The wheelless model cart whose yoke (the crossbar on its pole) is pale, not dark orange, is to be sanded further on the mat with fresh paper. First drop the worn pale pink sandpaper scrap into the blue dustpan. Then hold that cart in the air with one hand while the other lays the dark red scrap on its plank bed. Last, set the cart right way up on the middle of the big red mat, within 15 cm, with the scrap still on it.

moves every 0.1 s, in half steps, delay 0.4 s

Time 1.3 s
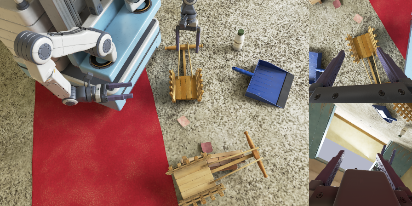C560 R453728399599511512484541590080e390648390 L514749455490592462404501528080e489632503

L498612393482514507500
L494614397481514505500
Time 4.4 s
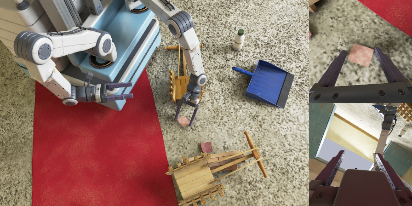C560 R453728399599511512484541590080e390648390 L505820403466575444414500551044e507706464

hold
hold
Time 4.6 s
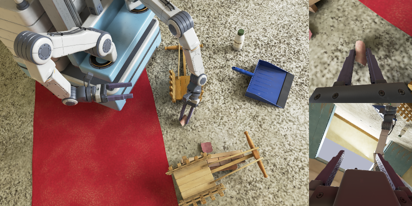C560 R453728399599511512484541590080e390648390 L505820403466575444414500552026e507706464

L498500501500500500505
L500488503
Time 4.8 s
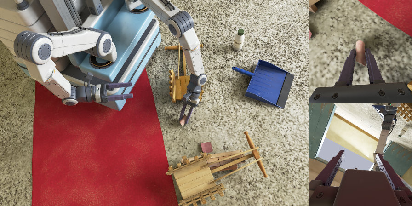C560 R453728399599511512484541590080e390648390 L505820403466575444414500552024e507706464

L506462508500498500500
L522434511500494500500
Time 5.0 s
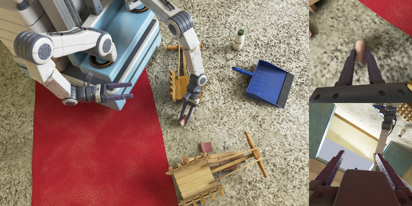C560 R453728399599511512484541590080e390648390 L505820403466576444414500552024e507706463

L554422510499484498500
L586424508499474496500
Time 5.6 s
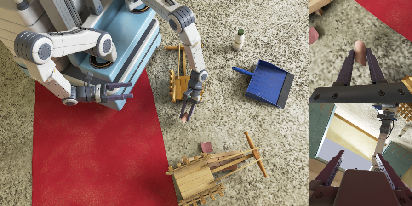C560 R453728399599511512484541590080e390648390 L509811405469576442412501548029e509695466

L647454523495452494500
L648458530496452495500
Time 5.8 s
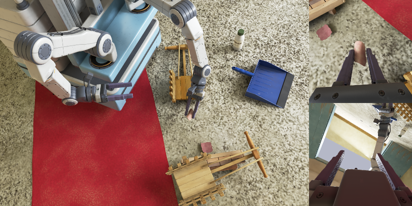C560 R453728399599511512484541590080e390648390 L518806405476576439408502539029e512691469

L648464540496452495500
L646470547496450498500
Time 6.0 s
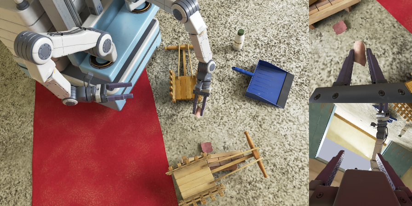C560 R453728399599511512484541590080e390648390 L529802406485575436404504527029e515689472

L643478556496450498500
L641486563496450498500
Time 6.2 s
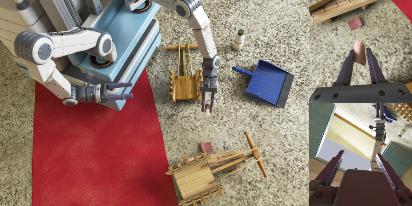C560 R453728399599511512484541590080e390648390 L541798407495575434401506515029e517687475

L638494571496450498500
L634502577496450501500
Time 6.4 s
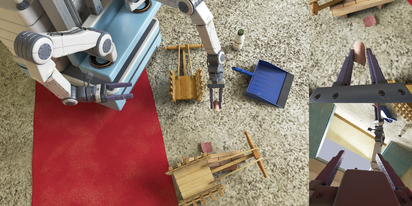C560 R453728399599511512484541590080e390648390 L552796410504574433400507502029e520686479

L629508583496450501500
L626516589496452501500
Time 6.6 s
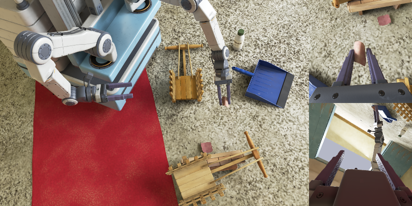C560 R453728399599511512484541590080e390648390 L564794415513573433401507488029e522687482

L621524595496452501500
L616528599494452502500
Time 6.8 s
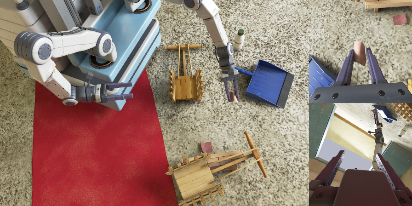C560 R453728399599511512484541590080e390648390 L574793420522572435403507475029e525688486

L610534604494452502500
L604538606494452502500
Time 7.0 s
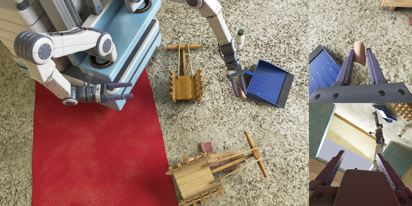C560 R453728399599511512484541590080e390648390 L584794427530572437408506462029e528690489

L598542608494454502500
L591548604494456502500
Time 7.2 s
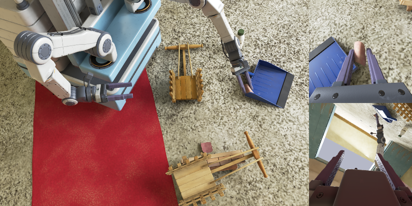C560 R453728399599511512484541590080e390648390 L594796434538571441413505451029e530694493

L577564579496466501500
L560576549497476500500
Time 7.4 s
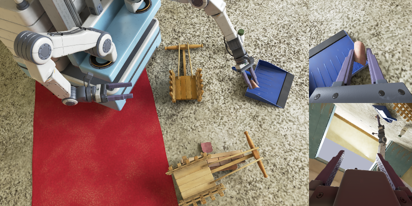C560 R453728399599511512484541590080e390648390 L602798442544571445420503440029e532698496

L539570523
L523552507
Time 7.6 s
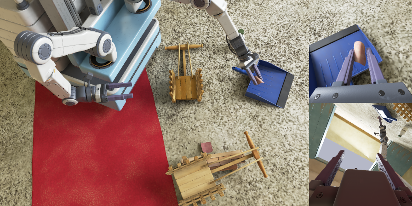C560 R453728399599511512484541590080e390648390 L610802450550570450428502431029e534702500

L513528500
L506514501
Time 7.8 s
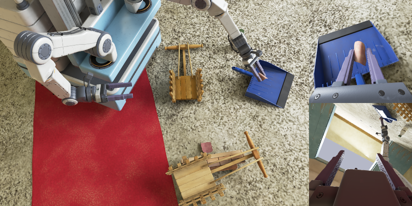C560 R453728399599511512484541590080e390648390 L616807457555570454435500424029e534710502

hold
L500502500
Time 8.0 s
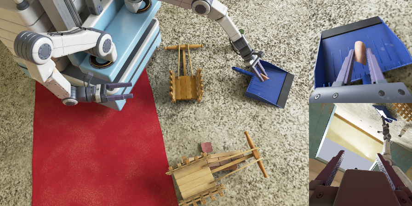C560 R453728399599511512484541590080e390648390 L619813458556570455438500422029e534718503

hold
hold
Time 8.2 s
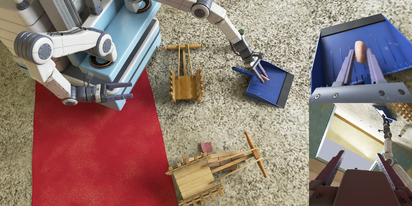C560 R453728399599511512484541590080e390648390 L620815458557569455438500422029e533720503

hold
hold
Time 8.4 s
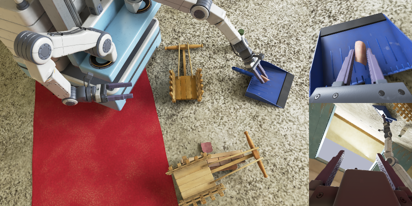C560 R453728399599511512484541590080e390648390 L620815459557569456438500422029e533721503

L500500497
hold
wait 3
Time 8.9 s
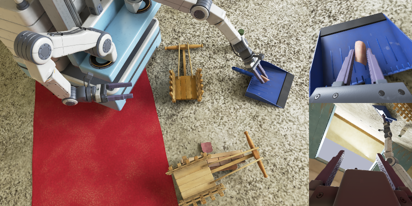C560 R453728399599511512484541590080e390648390 L620815458557569456438500422029e533721503

L500498500500500500531
hold
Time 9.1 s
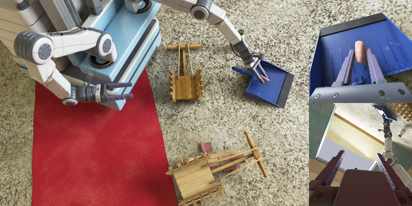C560 R453728399599511512484541590080e390648390 L620815458557569456438500422029e533721503

hold
hold
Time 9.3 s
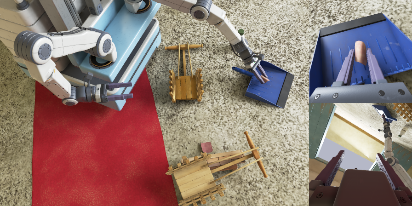C560 R453728399599511512484541590080e390648390 L620815458557569456438500422029e533721503

R500498503498498501500 L500496500
R499498506498496504500 L497488503
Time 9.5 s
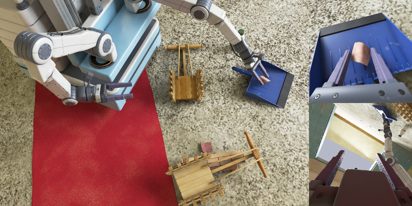C560 R453728399599511512484541590080e390648390 L620815458557569456438500422060e533721503

R499496514498488510500 L492468506
R499492524494478518500 L486442511
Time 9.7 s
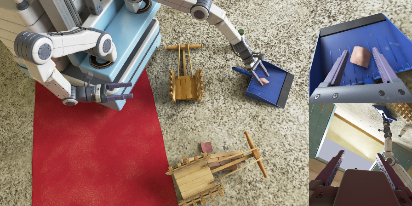C560 R453728399599511512484541590080e390648390 L620815458557569456438500422060e533721503

R497490531492470525497 L473422514501504502500
R494488531487468531500 L456418512504510502500
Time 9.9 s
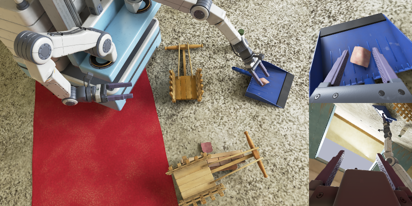C560 R453728399598512513483542589080e391647391 L620815458557569456438500422060e533720503

R489490527484468534500 L437428508507520505496
R485492520481468534500 L416444501509532505500
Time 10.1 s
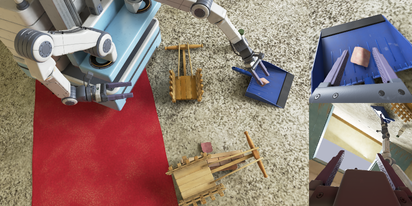C560 R453728400597515517478542588080e393645393 L619811459557569455438500422060e534715503

R480492511479470535500 L398458498509540508493
R477494500478472536500 L384468493510546510500
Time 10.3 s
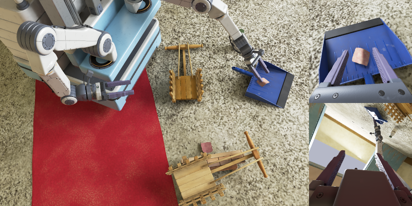C560 R453727403594523525467542585077e397640397 L617805460556570455437501423060e535705503

R474492490476476537496 L375476495509548511500
R472492481473478537500 L369480498509548514500
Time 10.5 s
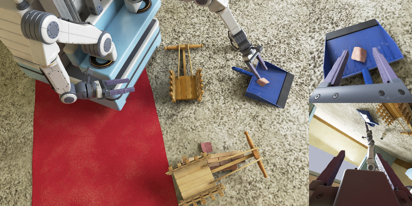C560 R452726405589533531456543579077e402634403 L611799460552571453432502427056e535697504

R470492473472480538500 L362484501507548515496
R470490463472482538500 L357488505505548516500
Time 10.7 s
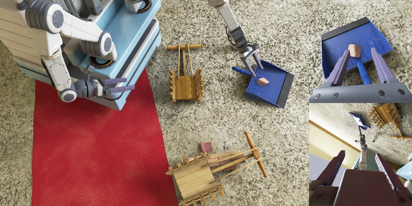C560 R450726405583543536446542573077e406630409 L603797460545573449424502435053e534690505

R469488456472484538500 L351492510505548519500
R468484448472484538500 L348496512504546520500
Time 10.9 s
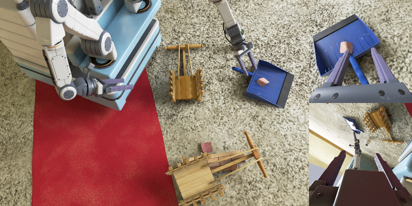C560 R448725404575554538437541566073e409627415 L593795460536576446416501446053e533684505

R469482440470486540497 L345498518502546522500
R472480433470488540500 L344500521502544524500
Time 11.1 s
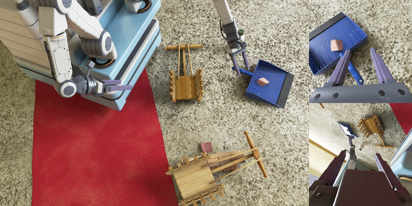C560 R446725402567564537430539560073e412625421 L583794460526578443410499457049e532679506

R475478428470490540495 L347502524500542526500
R477476424469492541500 L349504527500538526500
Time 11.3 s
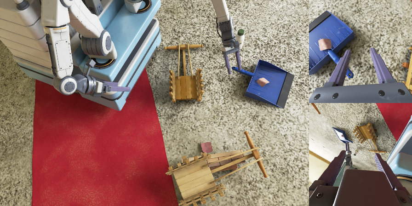C560 R443724398558573535423535554073e414624426 L571793461515580442405495468049e531676507

R481476420469494541500 L368504524499534524500
R485476415469496541500 L400502519499524518500
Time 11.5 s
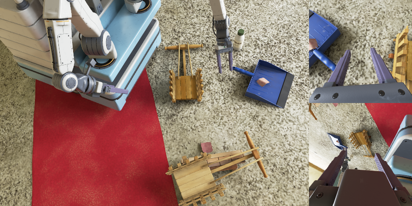C560 R441722393549582531418531548070e416623430 L559793462504581441403490479049e530674507

R492480414470496542500 L438502512500516513500
R498484414470496542500
